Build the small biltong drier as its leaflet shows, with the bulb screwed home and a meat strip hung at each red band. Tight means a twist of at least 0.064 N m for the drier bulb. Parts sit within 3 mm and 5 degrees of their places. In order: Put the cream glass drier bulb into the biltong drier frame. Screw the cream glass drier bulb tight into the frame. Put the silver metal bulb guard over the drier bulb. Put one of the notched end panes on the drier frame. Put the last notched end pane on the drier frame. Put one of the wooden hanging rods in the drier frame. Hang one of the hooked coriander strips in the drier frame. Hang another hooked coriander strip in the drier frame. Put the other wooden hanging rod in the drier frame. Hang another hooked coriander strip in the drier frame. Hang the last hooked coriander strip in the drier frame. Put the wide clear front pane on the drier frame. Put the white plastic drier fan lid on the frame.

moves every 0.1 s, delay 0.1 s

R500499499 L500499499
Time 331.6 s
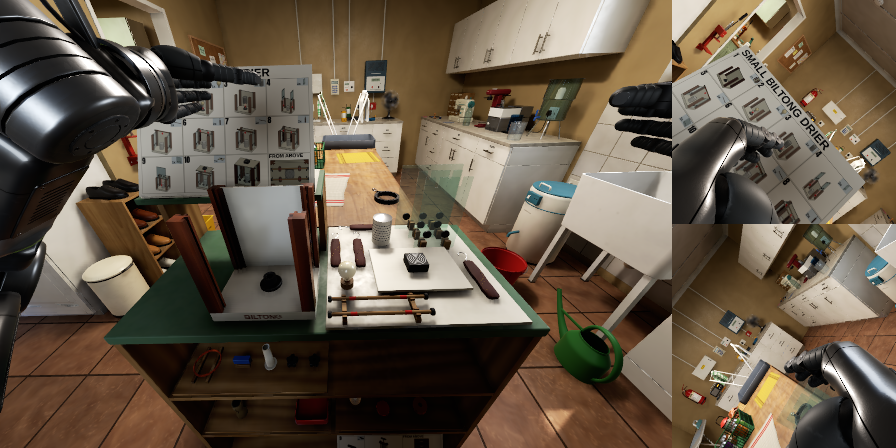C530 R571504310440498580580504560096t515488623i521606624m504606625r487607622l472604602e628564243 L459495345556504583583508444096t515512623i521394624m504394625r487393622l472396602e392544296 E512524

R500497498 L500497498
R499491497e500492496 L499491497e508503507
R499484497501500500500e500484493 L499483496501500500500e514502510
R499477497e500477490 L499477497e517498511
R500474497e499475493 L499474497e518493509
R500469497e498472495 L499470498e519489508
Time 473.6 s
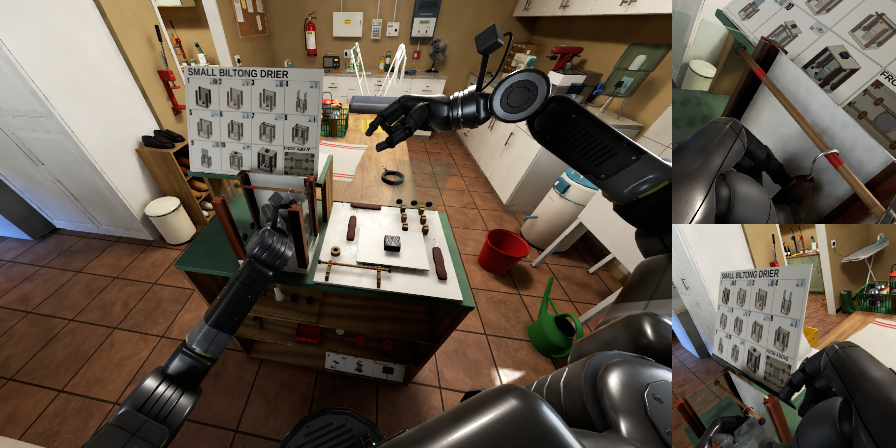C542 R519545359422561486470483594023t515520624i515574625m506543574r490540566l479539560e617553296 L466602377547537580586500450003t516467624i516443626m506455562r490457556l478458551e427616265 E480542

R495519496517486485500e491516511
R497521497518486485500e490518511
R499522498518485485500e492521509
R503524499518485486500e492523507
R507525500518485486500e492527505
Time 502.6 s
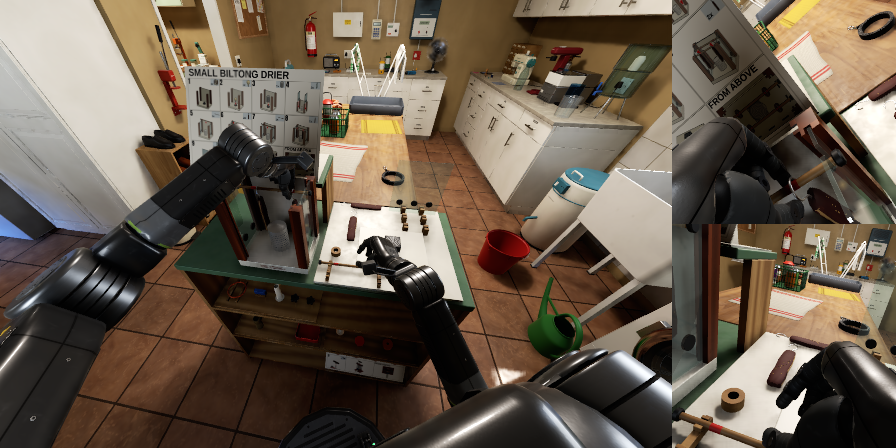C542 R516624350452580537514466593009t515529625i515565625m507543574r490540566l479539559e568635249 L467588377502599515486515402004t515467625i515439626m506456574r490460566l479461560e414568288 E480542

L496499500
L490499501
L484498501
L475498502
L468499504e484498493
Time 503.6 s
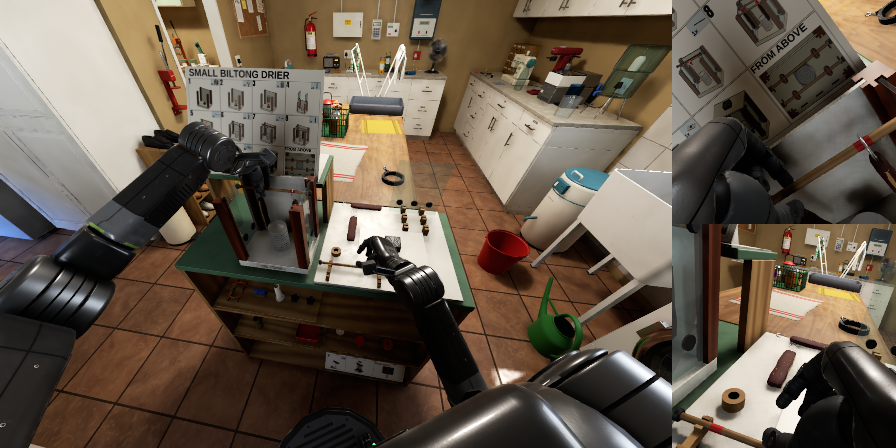C542 R516625350452580537514466593009t515529625i515565625m507543574r490540566l479539559e568635249 L447588381502599515485515402004t515467625i515439626m506456574r490460566l479461560e406568284 E480542

L490499500
L494499499
L494498499
L495499500
L496499500
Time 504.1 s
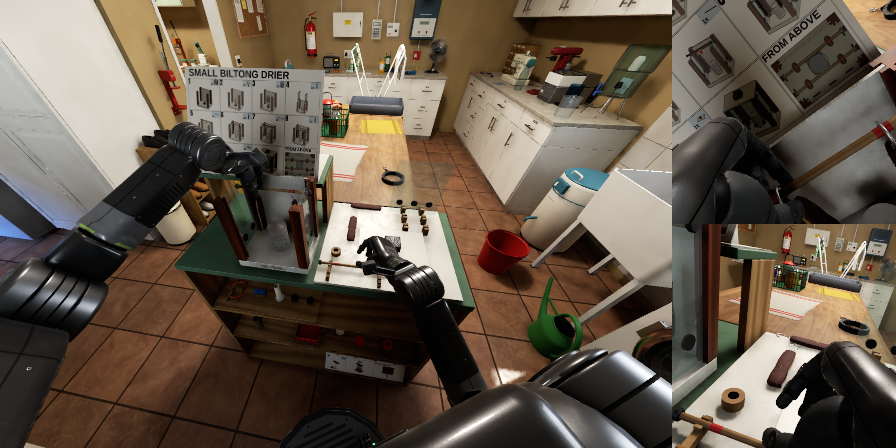C542 R516625350452580537514466593009t515529625i515565625m507543574r490540566l479539559e568635249 L444588381502599515486515402004t515467625i515439626m506456574r490460566l479461560e404568284 E480542

hold
hold
hold
hold
L502498498
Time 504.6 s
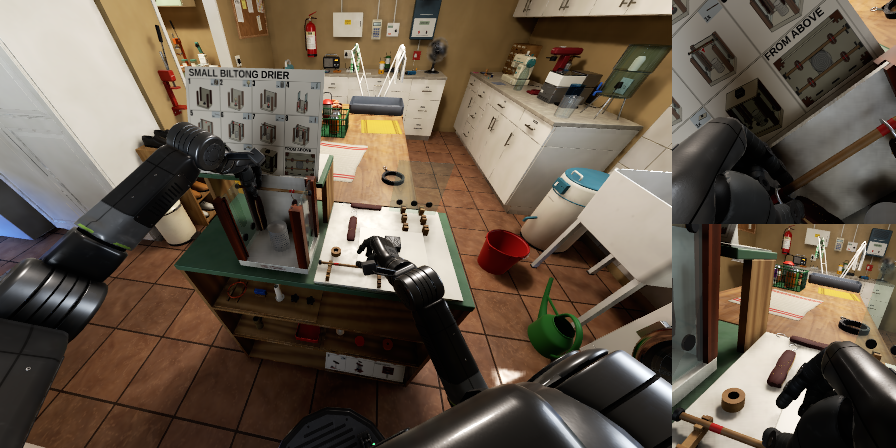C542 R516625350452580537514466593009t515529625i515565625m507543574r490540566l479539559e568635249 L443588381502599515486515402004t515467625i515439626m506456574r490460566l479461560e404568284 E480542

L504497498
L506495498
L505488498
L503481498
L500477498
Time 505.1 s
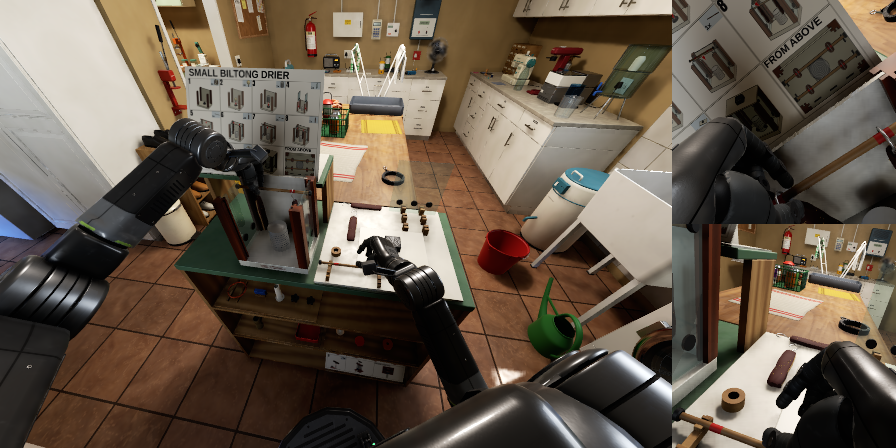C542 R516625350452580537514466593009t515529625i515565625m507543574r490540566l479539559e568635249 L445584381502599515486515402004t515467625i515439626m506456574r490460566l479461560e405566284 E480542

L499479498
L499485499
hold
L500498499
hold
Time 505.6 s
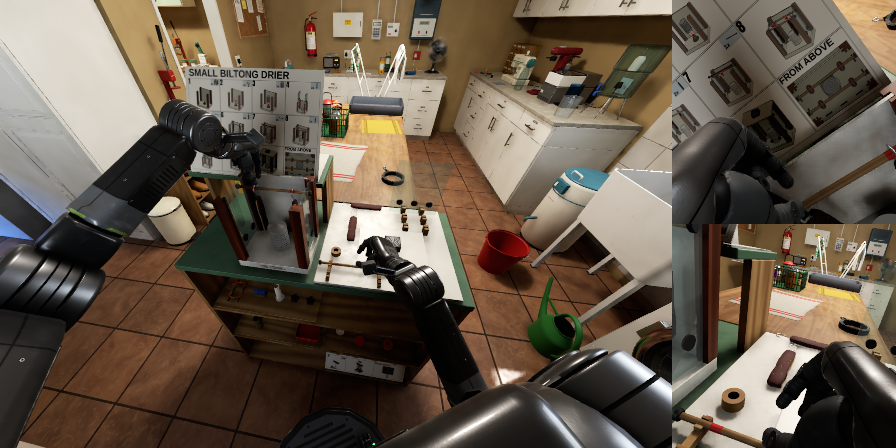C542 R516625350452580537514466593009t515529625i515565625m507543574r490540566l479539559e568635249 L445579381502599515486515402004t515467625i515439626m506456574r490460566l479461560e406563285 E480542

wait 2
R498509499e506499497 L491492492501502496500
R496518500e508498494 L481485485502505492500
R495524500e510498494 L465480476504508486500
R495522501e505498494 L455481470507511481500
R495520501 L446489466511513478500
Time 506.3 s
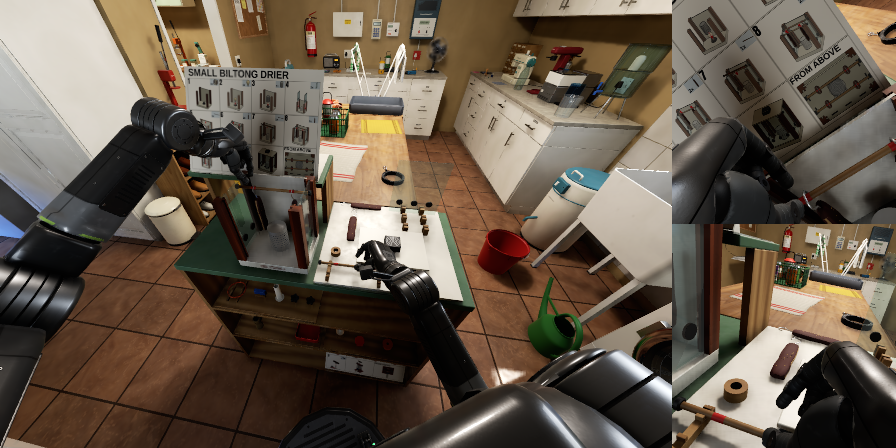C542 R515630350452580537514466593009t515529625i515565625m507543574r490540566l479539559e570634248 L439575377512598517482519404004t515467625i515439626m506456574r490460566l479461560e398565280 E480542

R496517501 L443496466514513477500
R498510501 L444508465516513477500
L446516465518512476500
L452526464518511476500
L458530465517510478500
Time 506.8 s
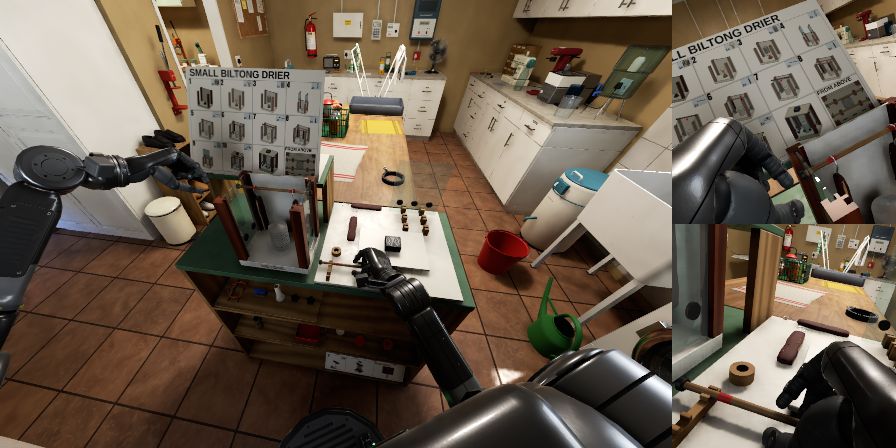C542 R514637351452580537514465593009t515530625i515565625m507543574r490540566l479539559e571634246 L416574362550581531475548416004t515467625i515439626m506456574r490460566l479461560e383583259 E480542

L470530470514508482500
L481524478510506486500
L492515488
L498506495
L502501499500501499500
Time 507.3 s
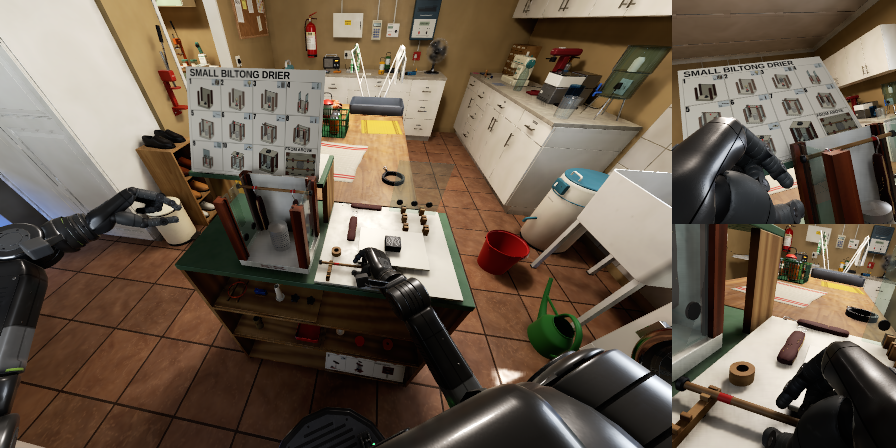C542 R514637351452580537514465593009t515530625i515565625m507543574r490540566l479539559e571634246 L403585350572557539482570431004t515467625i515439626m506456574r490460566l479461560e385600247 E480542

hold
L501499500
hold
L501499500
R502500500 L502499501
L503499501
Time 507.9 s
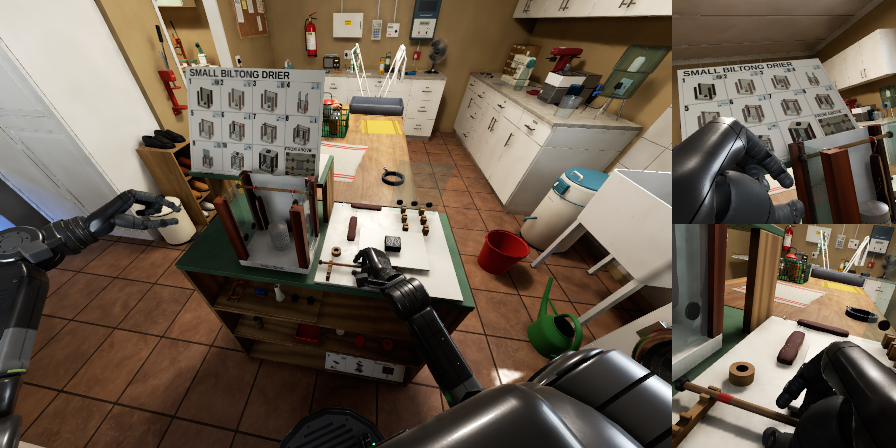C542 R514637351452580537514465593009t515530625i515565625m507543574r490540566l479539559e571634246 L403585350573556538482570431004t515467625i515439626m506456574r490460566l479461560e385600247 E480542

hold
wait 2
Rt499503500i500498500
Rt499506500i500496500
Ri500495500
Rt500505500i500495500
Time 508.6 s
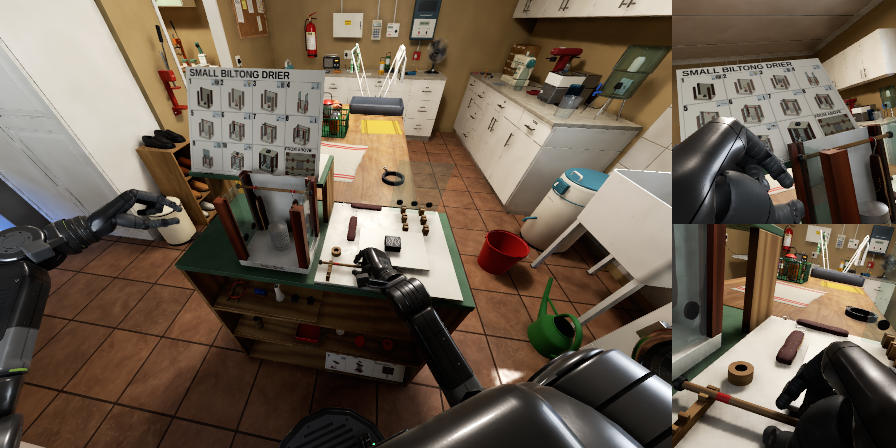C542 R514637351452580537514465593004t515533625i515562625m507543574r490540566l479539559e571634246 L404585350573556538482570431004t515467625i515439626m506456574r490460566l479461560e385600247 E480542

Rt500505500i500495500
Rt500505500i501495500
Rt500505500i500499500
Rt500503499i500496499
Rt501507497i501492497m500500499r500500498l500500499
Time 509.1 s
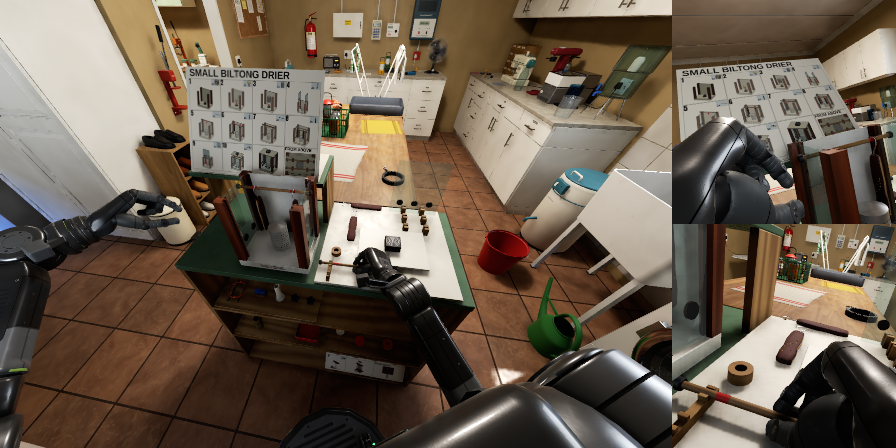C542 R514637351452580537514465593000t515538625i516559626m507543574r490540566l479539559e571634246 L404585350573556538482570431004t515467625i515439626m506456574r490460566l479461560e385600247 E480542

Rt501510496i502487496m500500497r500500497l501500497
Rt501511496i502488496
Rt501512496i502488496m500500497r500500497l501501497
Rm500500497r500500497l501501497
Rm500500497
Rm500500497r500500497l500500498
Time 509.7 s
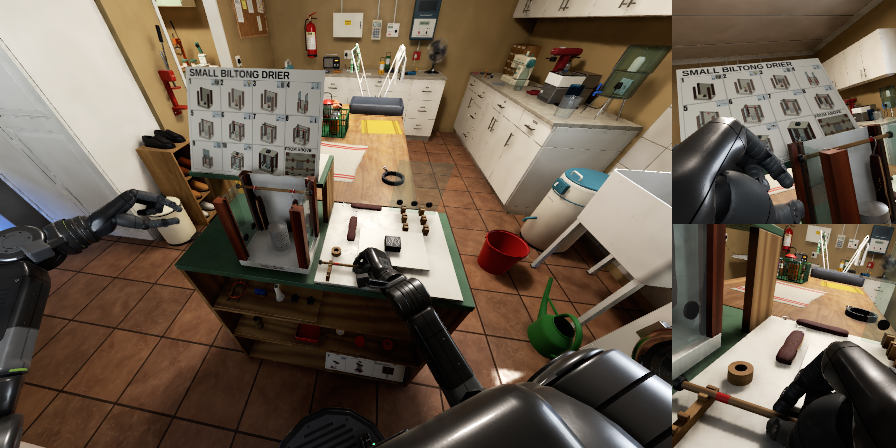C542 R514637351452580537514465593000t515539624i516557626m507543570r490540561l479540555e571634246 L404585350573556538482570431004t515467625i515439626m506456574r490460566l479461560e385600247 E480542

hold
Rm500500497r500501497l500500498
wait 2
Rm500500497r499501498l500501499
R500498500
R500490500
R501479500m500501499r500502499l500501499
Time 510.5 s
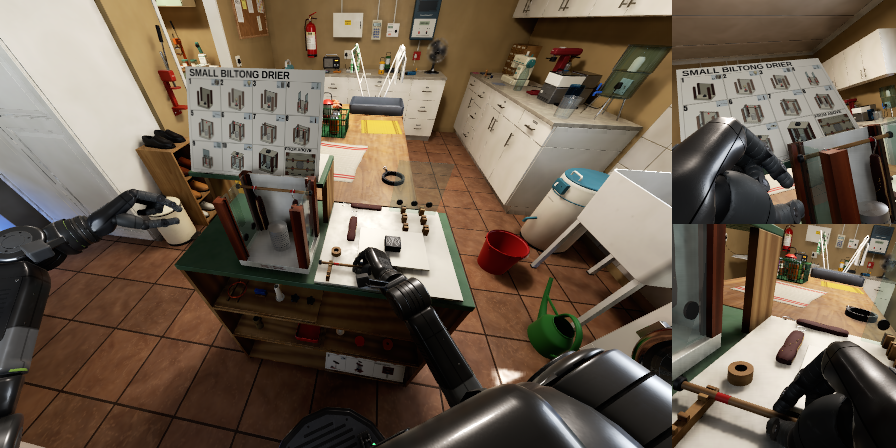C542 R514636351452580537514465593000t515539624i516557626m507544563r490542556l479541551e571634247 L404585350573556538482570431004t515467625i515439626m506456574r490460566l479461560e385600247 E480542

R503467501500498501500
R506459504501496502500
R511452512502490504500
R515448518502485506500
R516445524502482508500
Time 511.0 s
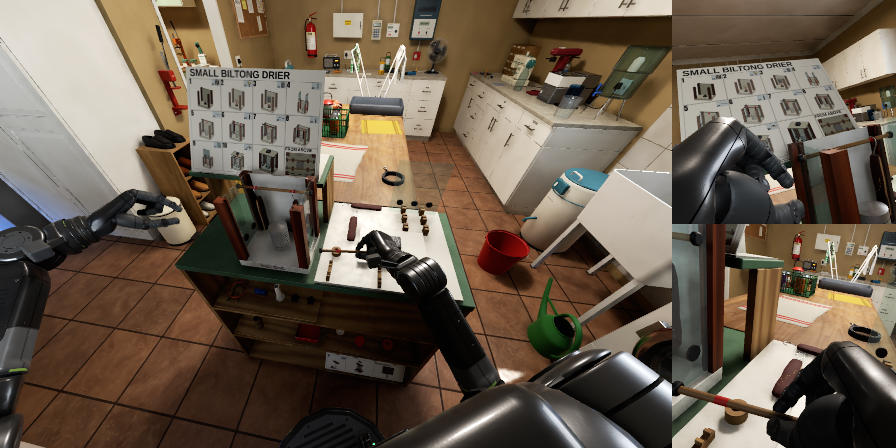C542 R517617355445577533505464593000t515539624i516557626m507545563r490543556l478542551e581630261 L404585350573556538482570431004t515467625i515439626m506456574r490460566l479461560e385600247 E480542

R512445524501483510500
R503444524500485512500
R494444521498488512500
R483445518497492511500
R473449514496496509500
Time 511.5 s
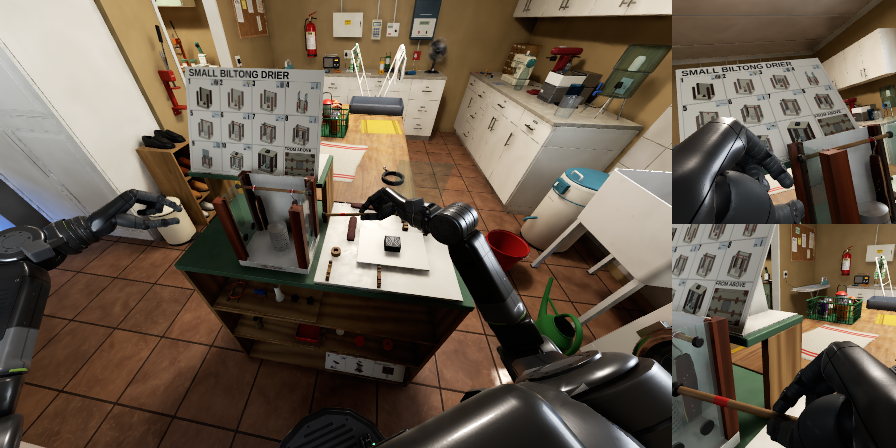C542 R516591365427566518490465593000t515539624i516557626m507545563r490543556l478542551e590617284 L404585350573557538482570431004t515467625i515439626m506456574r490460566l479461560e385600247 E480542

R463455510496500506500
R456460507496503504500
R449467502497506501500
R445473499498508498500
R442480496498510495500
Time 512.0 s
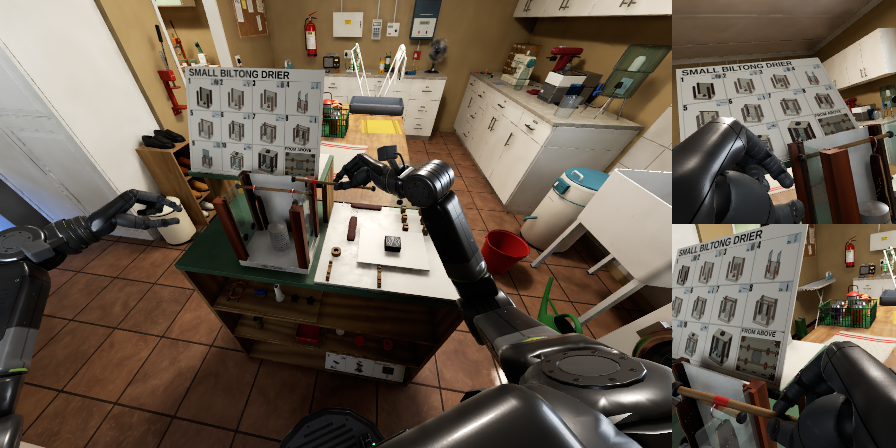C542 R495574369425563517497470595000t515539624i516557626m507545563r490543556l478542551e572611305 L404585350573557538482570431004t515467625i515439626m506456574r490460566l479461560e385600247 E480542

R440485495499511493500
R439491493500512491500
R439497491501512489500
R440503489502512487500e445477516
R444509489503511486500e459470518
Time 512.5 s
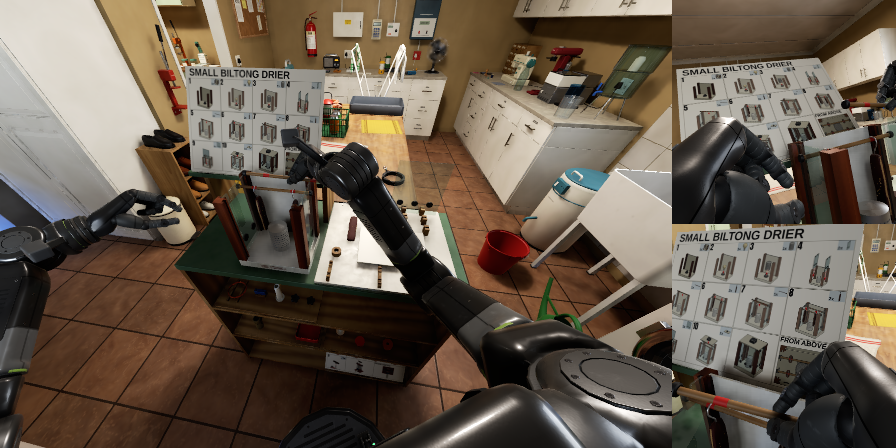C542 R470571367438573528509470595000t515539624i516557626m507545563r490543556l478542551e550605315 L404585350573556538482570431004t515467625i515439626m506456574r490460566l479461560e385600246 E480542

R458513492503509488500e475472516
R474515495503506492500e484483508
R489510498501503496500
hold
R501500499500500500500
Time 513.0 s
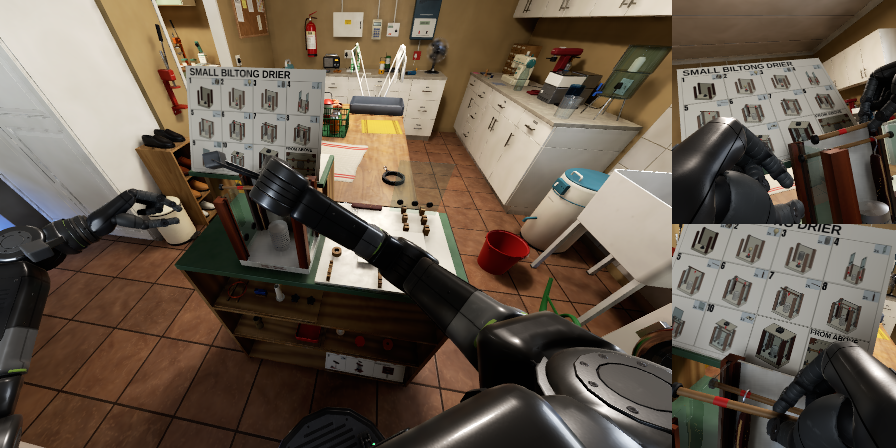C542 R454577364453580538515465593000t515539624i516557626m507545563r490543556l478542551e537596320 L404585350573556538482570431004t515467625i515439626m506456574r490460566l479461560e385600246 E480542

hold
L501499499
R501501499500502501500
R502504499500505502500
R502509498500506502500t503511496
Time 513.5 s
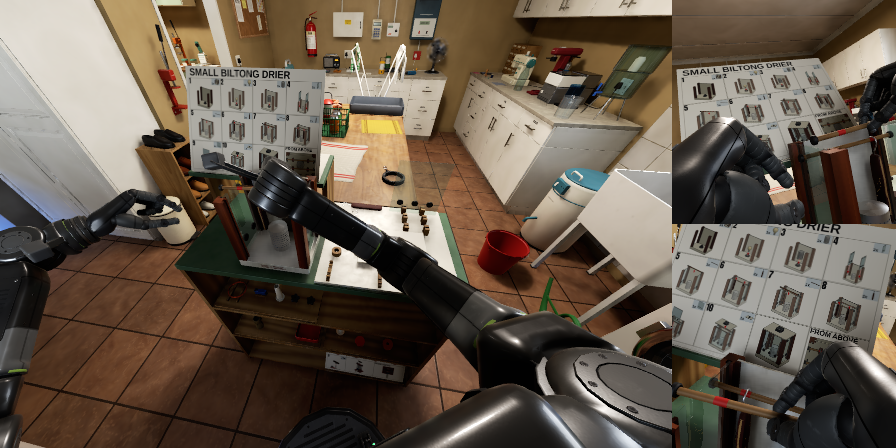C542 R454578364453579539518465592000t515539624i516557626m507545563r490543556l478542551e536596320 L404585349573556538482570431004t515467625i515439626m506456574r490460566l479461560e385600246 E480542

R502513498500504502500
R501516498
R501516499
R501514499
R502511499
